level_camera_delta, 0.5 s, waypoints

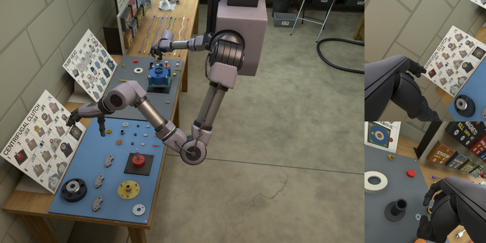R -170 1151 1768, 0 100 -1, -64 1 77, 10, tips 15 29 108, 22 64 109, 5 44 74, -11 40 66, -27 37 59. L -349 825 807, -29 94 -16, 91 21 -37, 96, tips 15 12 123, 26 -105 124, 5 -106 125, -16 -106 122, -40 -102 103. Base. Camera 1213, 0 70 71, 100 0 0

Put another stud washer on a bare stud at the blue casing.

R502512524501518500499t500500500i500500500m500500499r500500500l500500500 L500500500 B500500500
